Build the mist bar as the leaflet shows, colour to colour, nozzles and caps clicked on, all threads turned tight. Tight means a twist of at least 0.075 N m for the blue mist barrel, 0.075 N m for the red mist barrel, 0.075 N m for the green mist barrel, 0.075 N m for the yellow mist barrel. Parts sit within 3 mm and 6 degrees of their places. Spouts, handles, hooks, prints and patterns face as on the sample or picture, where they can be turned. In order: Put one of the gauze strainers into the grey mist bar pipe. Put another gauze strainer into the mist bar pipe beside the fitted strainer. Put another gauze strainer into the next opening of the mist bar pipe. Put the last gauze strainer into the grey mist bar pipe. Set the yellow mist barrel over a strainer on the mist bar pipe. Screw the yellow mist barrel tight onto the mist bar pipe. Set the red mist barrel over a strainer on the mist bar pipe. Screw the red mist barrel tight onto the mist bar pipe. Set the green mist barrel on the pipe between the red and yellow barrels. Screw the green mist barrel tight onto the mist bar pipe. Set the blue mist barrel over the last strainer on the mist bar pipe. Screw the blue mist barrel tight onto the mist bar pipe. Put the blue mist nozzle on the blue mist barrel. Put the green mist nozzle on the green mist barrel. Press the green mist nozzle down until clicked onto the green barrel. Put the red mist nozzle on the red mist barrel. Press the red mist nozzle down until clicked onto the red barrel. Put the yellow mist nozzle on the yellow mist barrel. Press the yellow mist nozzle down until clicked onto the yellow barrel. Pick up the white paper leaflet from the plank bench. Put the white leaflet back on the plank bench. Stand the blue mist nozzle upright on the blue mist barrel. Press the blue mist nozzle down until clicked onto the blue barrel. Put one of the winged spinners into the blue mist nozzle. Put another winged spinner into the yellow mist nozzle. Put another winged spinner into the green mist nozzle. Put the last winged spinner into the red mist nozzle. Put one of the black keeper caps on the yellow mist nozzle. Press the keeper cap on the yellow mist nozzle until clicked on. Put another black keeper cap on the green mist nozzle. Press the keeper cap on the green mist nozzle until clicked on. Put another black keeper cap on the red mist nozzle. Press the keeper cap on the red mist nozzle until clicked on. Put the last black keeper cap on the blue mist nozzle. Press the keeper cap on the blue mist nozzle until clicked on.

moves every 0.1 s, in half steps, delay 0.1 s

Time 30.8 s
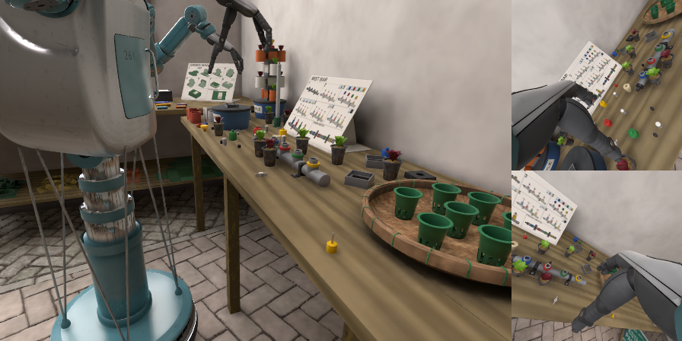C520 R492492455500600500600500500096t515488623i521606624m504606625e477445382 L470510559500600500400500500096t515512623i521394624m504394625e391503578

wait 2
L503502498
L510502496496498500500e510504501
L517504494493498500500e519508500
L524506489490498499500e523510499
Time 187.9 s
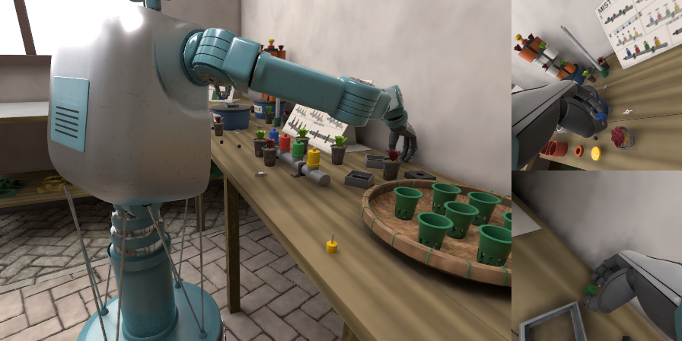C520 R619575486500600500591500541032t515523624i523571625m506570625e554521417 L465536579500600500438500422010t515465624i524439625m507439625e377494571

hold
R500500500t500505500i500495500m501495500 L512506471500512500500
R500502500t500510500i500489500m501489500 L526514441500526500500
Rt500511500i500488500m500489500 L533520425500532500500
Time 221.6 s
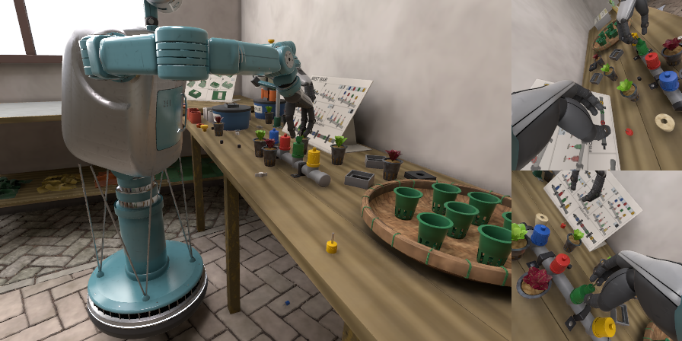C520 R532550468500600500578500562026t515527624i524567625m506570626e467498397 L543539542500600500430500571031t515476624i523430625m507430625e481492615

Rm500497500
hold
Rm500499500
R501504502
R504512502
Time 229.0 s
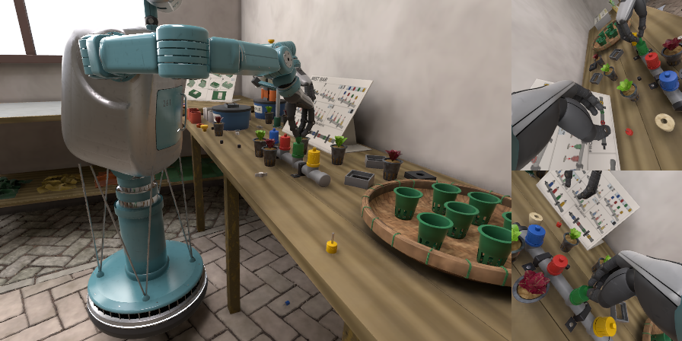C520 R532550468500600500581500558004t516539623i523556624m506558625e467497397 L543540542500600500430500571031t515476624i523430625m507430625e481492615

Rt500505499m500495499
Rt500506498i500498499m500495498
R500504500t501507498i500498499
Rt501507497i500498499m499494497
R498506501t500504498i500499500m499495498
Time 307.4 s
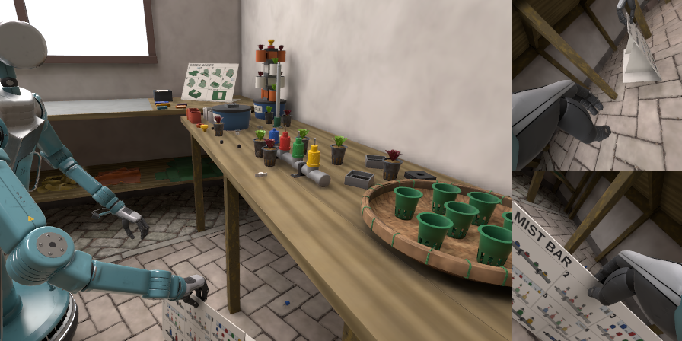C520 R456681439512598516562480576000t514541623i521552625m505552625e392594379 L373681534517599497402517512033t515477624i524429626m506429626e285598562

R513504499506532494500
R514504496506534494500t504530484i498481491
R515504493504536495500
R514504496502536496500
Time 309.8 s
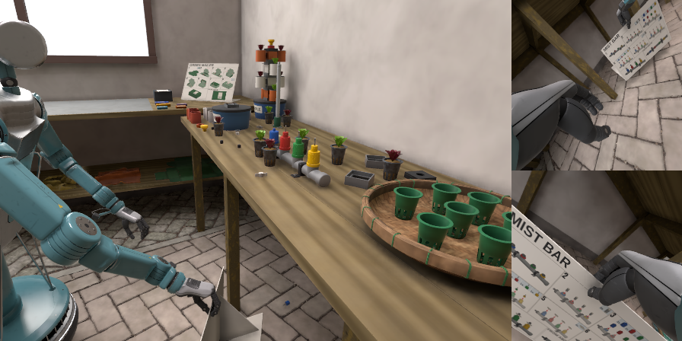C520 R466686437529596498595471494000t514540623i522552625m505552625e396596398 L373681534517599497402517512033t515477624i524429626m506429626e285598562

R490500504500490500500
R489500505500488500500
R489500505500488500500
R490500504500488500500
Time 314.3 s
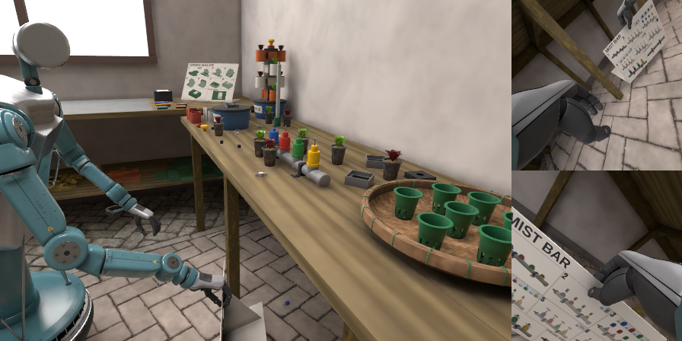C520 R479686448529596502595471506000t514540623i522552625m505552625e389612416 L388681544517599497402517512033t515477624i524429626m506429626e303598574

B559511500
B563511500
B565511500
B565512499
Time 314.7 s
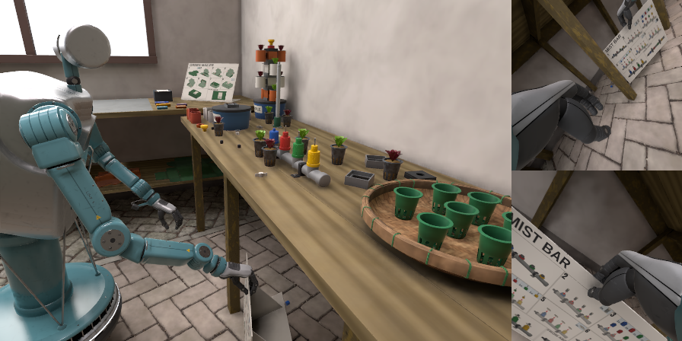C520 R502686463529596502595471506000t514540623i522552625m505552625e413612431 L411681559517599497402517512033t515477624i524429626m506429626e327598589

B564512499
B563511500
B560510500
B555510500
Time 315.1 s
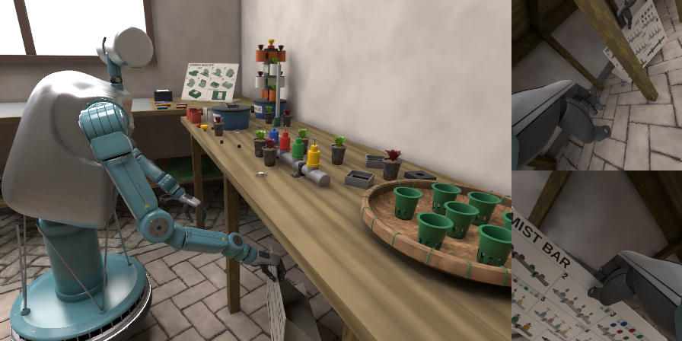C520 R526687479529596502595471506000t514540623i522552625m505552625e437612446 L436681575517599497402517512033t515477624i524429626m506429626e351598605

B550509500
B543508500
B535506500
B527505500
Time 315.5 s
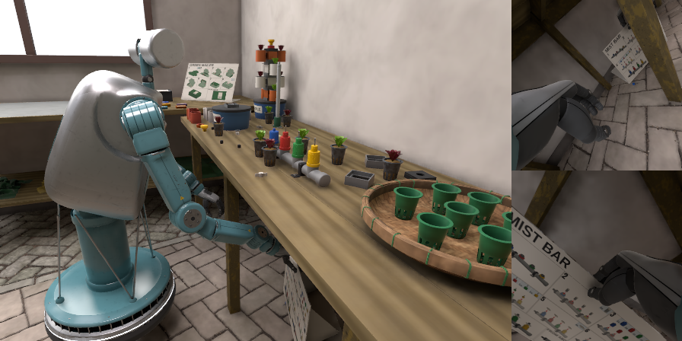C520 R545687490529596502596471506000t514540623i522552625m505552625e454612457 L454681587517599497402517512033t515477624i524429626m506429626e368598616

Rt502529486 B518503500
B509502500
hold
hold
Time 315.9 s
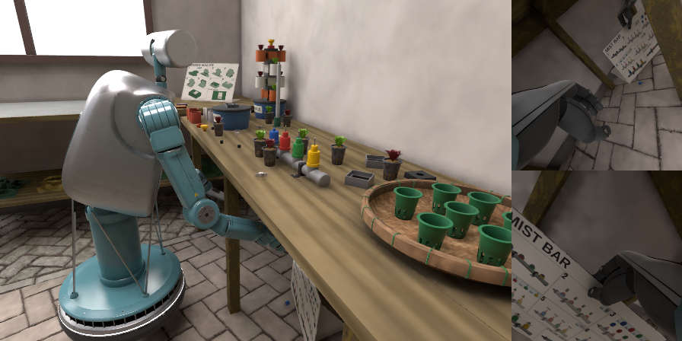C520 R550687494529596502595471506000t514540623i522551625m505552625e458612460 L460681590517599497402517512033t515477624i524429626m506429626e373598619

hold
hold
R500498500
R500504500
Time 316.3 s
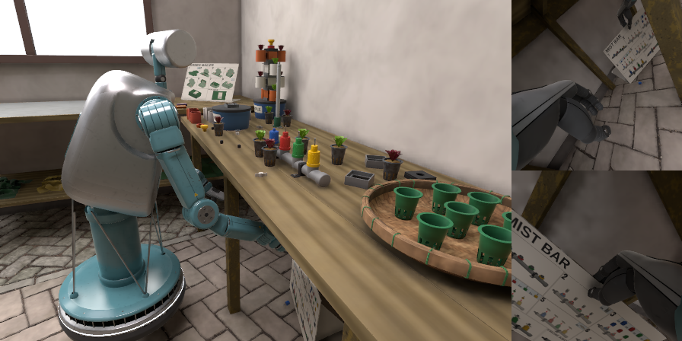C520 R550687494529596502595471506000t514540623i522551625m505552625e458612460 L460681590517599497402517512033t515477624i524429626m506429626e372598619

R499510498
R497518499
R497524499
R497528499
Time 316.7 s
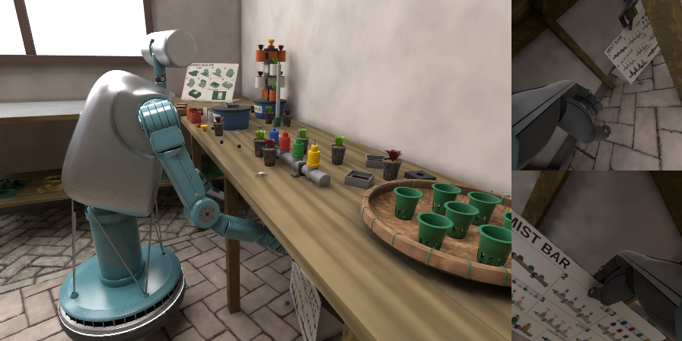C520 R550690494529596502595471506000t514540623i522551625m505552625e459611463 L460681590517599497402517512033t515477624i524429626m506429626e372598619

R497528499
R496522500
R497514499
R498506501
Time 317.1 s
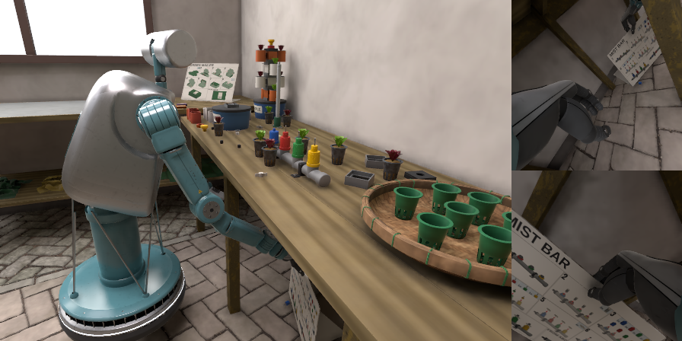C520 R549695494529596502595471506000t514540623i522551625m505552625e463609467 L460681590517599497402517512033t515477624i524429626m506429626e372598619

hold
hold
hold
hold
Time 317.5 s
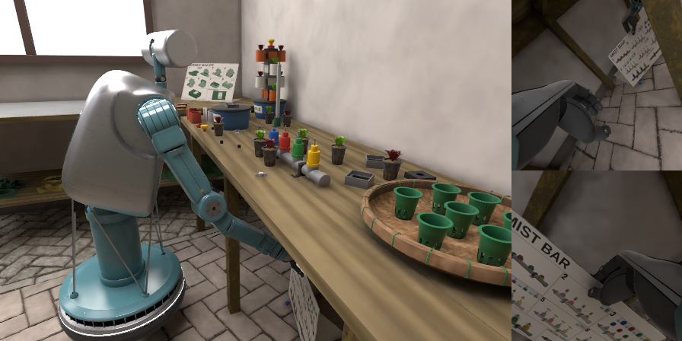C520 R549696494529596502595471506000t514540623i522551625m505552625e463609468 L460681590517599497402517512033t515477624i524429626m506429626e372598619

R499500498
hold
hold
hold
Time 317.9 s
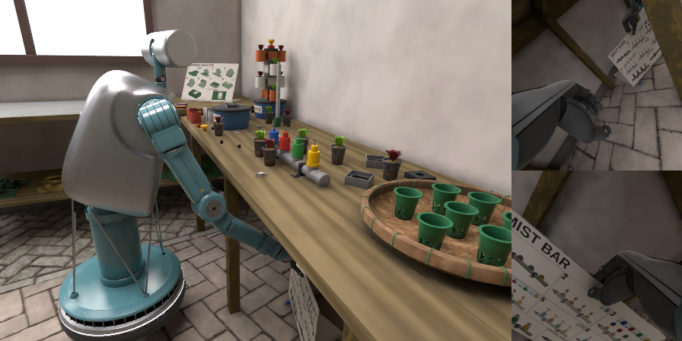C520 R549696494529596502595471506000t514540623i522551625m505552625e463609467 L460681590517599497402517512033t515477624i524429626m506429626e372598619

R499500498
R496502498499498498500
R494502499
R493502497500496500500
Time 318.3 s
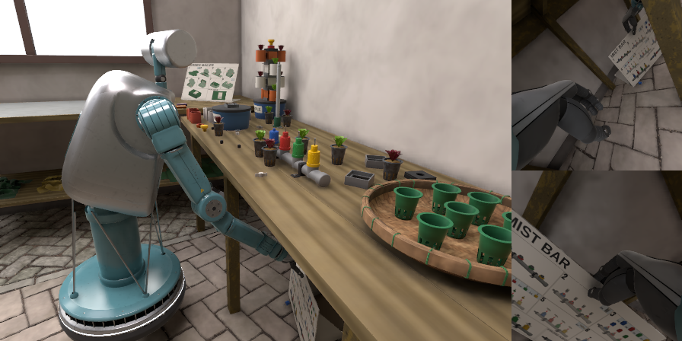C520 R549697493529596502595471507000t514540623i522551625m505552625e463609467 L460681590517599497402517512033t515477624i524429626m506429626e372598619

R493500497500494500500
R493500497500494500500
R491500496500492500500
R491498496502490499500
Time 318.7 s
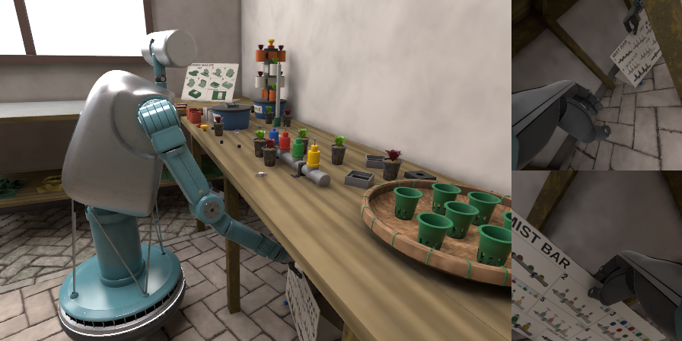C520 R547697493529596503595471511000t513540623i522551625m505552625e461610465 L460681590517599497402517512033t515477624i524429626m506429626e372598619

R491498496501488497500
R491500496499488498500
R490500495500488500500e498500475
R491498496500486500500e500500474
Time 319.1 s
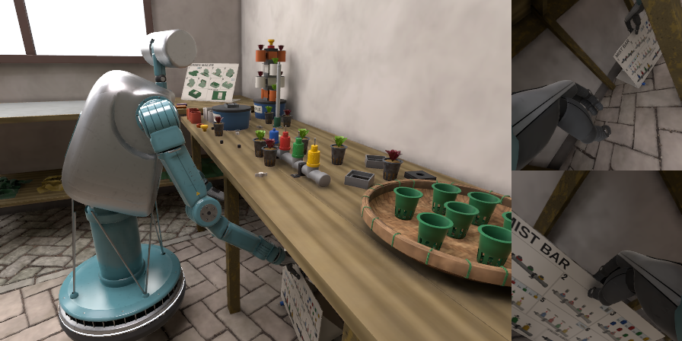C520 R545698492529596505594471518000t513540623i522551625m505552625e460611462 L460681590517599497402517512033t515477624i524429626m506429626e372598619

R491498496500488500500e498500478
R492500498500488500500e496502483
R493498497500490500500
R493498497500492500500
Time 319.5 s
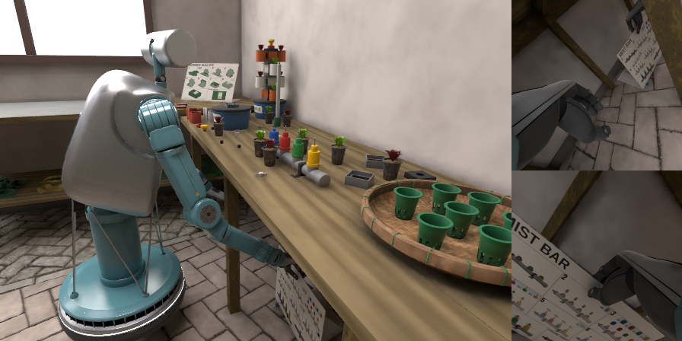C520 R543698492528596508592471528000t513540623i522551625m505552625e459611456 L460681590517599497402517512033t515477624i524429626m506429626e372598619

R494498499502494499500
hold
hold
hold
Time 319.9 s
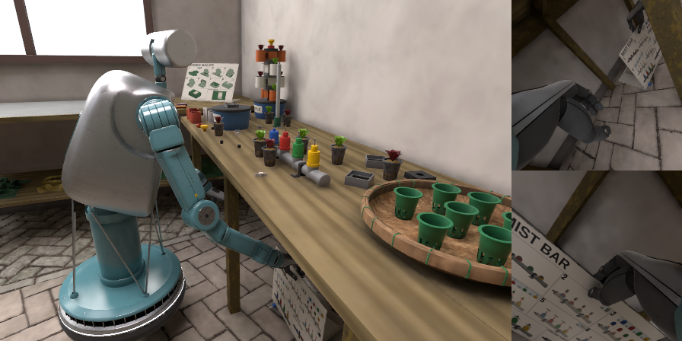C520 R542698491527596510591471531000t513540623i522551625m505552625e459611456 L460681590517599497402517512033t515477624i524429626m506429626e372598619

hold
R500498500499498498500
hold
hold
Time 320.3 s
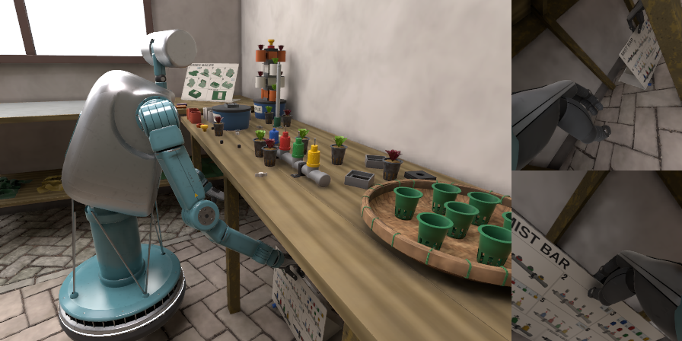C520 R542698491527596509590471532000t513540623i522551625m505552625e459611456 L460681590517599497402517512033t515477624i524429626m506429626e372598619

hold
hold
hold
R496498498
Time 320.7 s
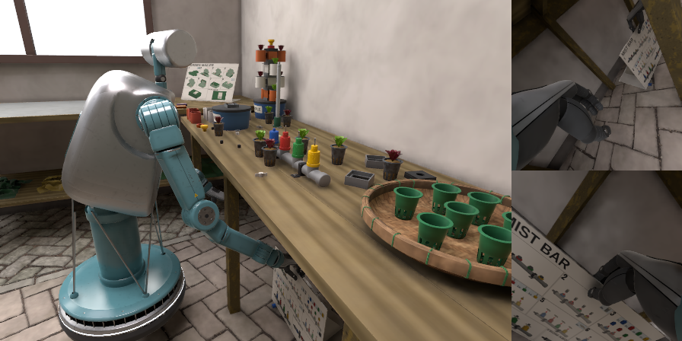C520 R542698491528596509590471532000t513540623i522551625m505552625e459611456 L460681590517599497402517512033t515477624i524429626m506429626e372598619

R491498494
R486498490
R483498487t504529486i496482491m499483490
R477498486
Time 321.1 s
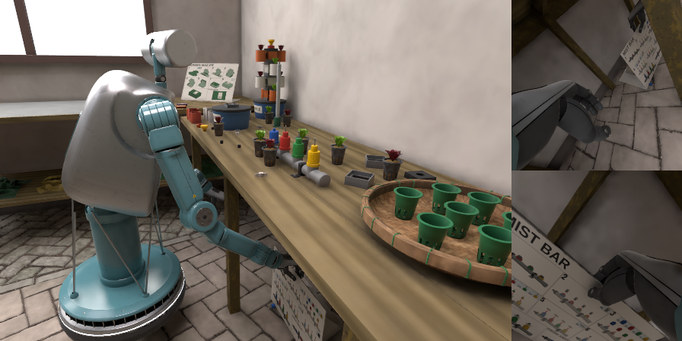C520 R540698490528596509590471532000t513540623i522551625m505552625e456612452 L460681590517599497402517512033t515477624i524429626m506429626e372598619

R473498484
R465498479i495484492
R462498477
R460498474
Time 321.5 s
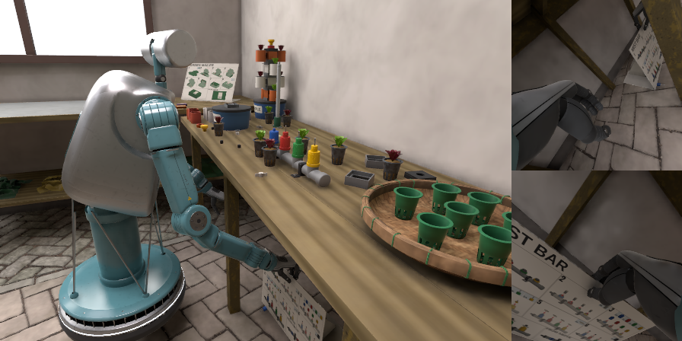C520 R534698487528596509590471532000t514540624i524550625m508553626e452612447 L460681590517599497402517512033t515477624i524429626m506429626e372598619

R458496472m497482488
R460496474
R461498475
R464500478e470498479
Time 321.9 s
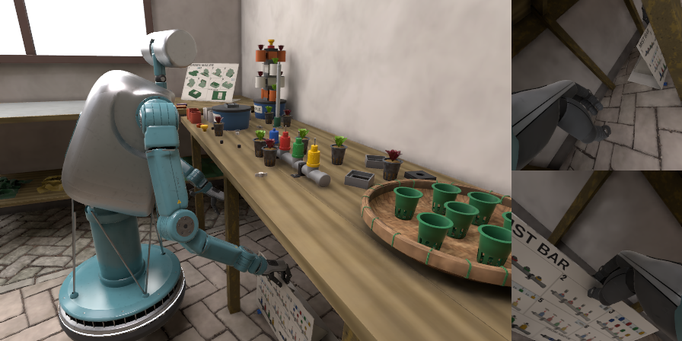C520 R524697480528596509590471532000t514540624i523550625m506552625e442612438 L460681590517599497402517512033t515477624i524429626m506429626e372598619

R469498482e474498481
R474498486e475498487
R478498488
R484498494
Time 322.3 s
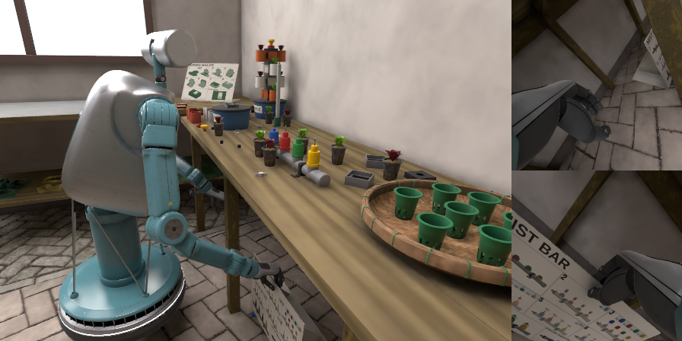C520 R518698477528596510590471532000t514540624i523551625m506552625e437611435 L460681590517599497402517512033t515477624i524429626m506429626e372598619

R488498493
hold
hold
hold
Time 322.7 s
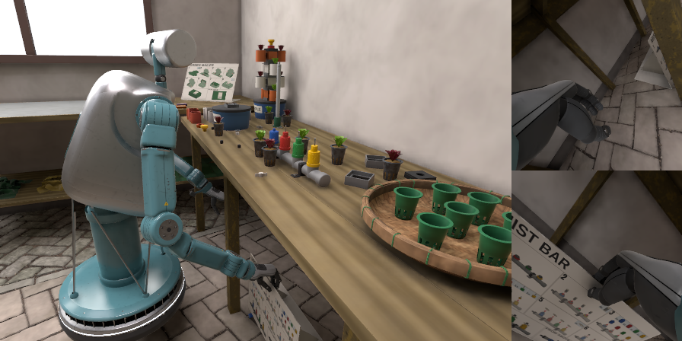C520 R516698475528596510590471532000t514540624i523551625m506552625e435611435 L460681590517599497402517512033t515477624i524429626m506429626e372598619

hold
R496498498500502500500
R493498493
R490498488500502500500
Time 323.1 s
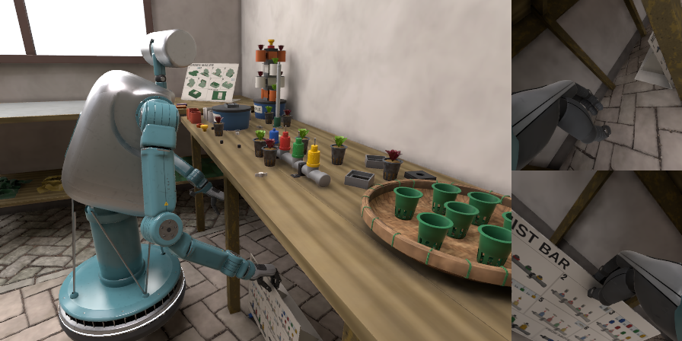C520 R516698475527596509591471531000t514540624i523551625m506552625e435611434 L460681590517599497402517512033t515477624i524429626m506429626e372598619

R488498484
R485498484502502499500
R481498486501504497500
R481498488499502498500
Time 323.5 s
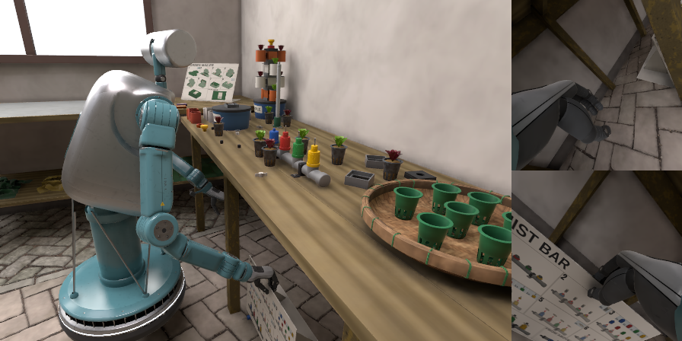C520 R513698472528596510591471529000t514540624i523551625m506552625e430611434 L460681590517599497402517512033t515477624i524429626m506429626e372598619

R478498488
R475498487500500500500
R474498488
R475498490
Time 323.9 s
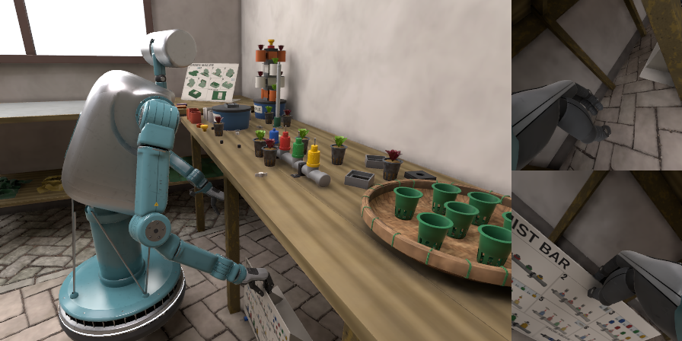C520 R508698470528596509591471529000t514540624i523551625m506552625e427610432 L460681590517599497402517512033t515477624i524429626m506429626e372598619

R475498490t505529486
R483498492
R488498496
hold
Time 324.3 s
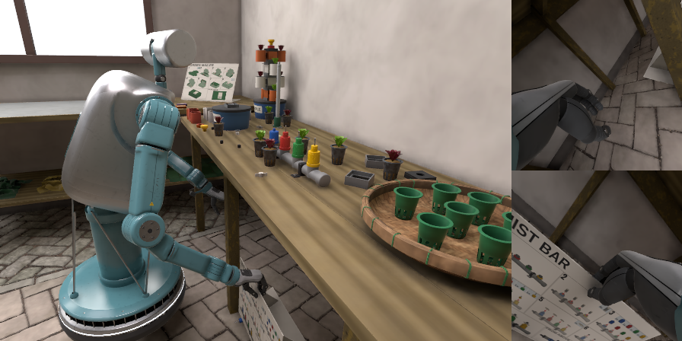C520 R503698467528596509591471529000t514540624i523551625m506552625e424608429 L460681590517599497402517512033t515477624i524429626m506429626e372598619

R497498499
hold
hold
hold
